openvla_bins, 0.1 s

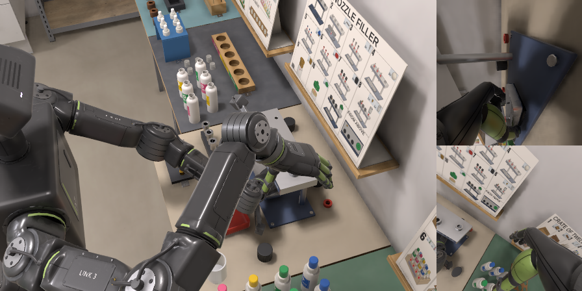R 152 73 947, 5 67 74, 96 -23 15, 96, tips 15 -12 123, 21 106 124, 4 106 125, -13 107 122, -28 104 102. L 148 101 1425, -16 -12 98, -96 26 -12, 34, tips 14 -12 124, 13 -77 125, 6 -45 63, -10 -43 56, -22 -42 50. Base. Camera 1151, -5 -67 -74

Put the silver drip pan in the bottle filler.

128 128 128 128 128 128 255 128 128 128 128 128 128 128 128 128 128 128 128 128 128 128 128 128 128 128 128 128 50 128 128 128 128 128 128 128 128 128 128 128 128 128 128 128 128 128 128
